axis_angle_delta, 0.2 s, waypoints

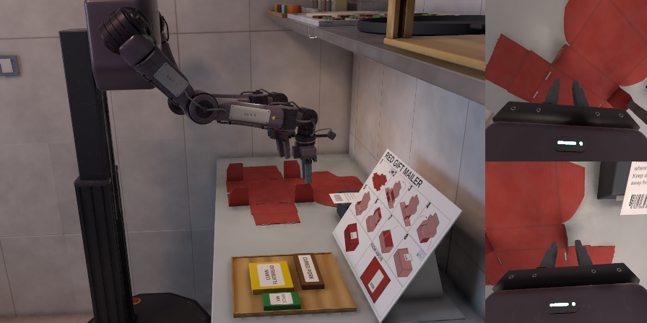R 613 -57 96, 5 1 -100, 5 -100 0, 35. L 561 145 113, 14 0 -99, 54 -84 8, 24. Base. Camera 347 -1557 680, 3 94 -33, 100 -4 -3

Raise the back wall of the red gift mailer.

right position: 0.0 0.1 -1.6; rotation: -0.68 0.24 -0.69 0.7; gripper: 1.8
left position: 0.0 0.0 0.0
base: 0.0 0.0 0.0
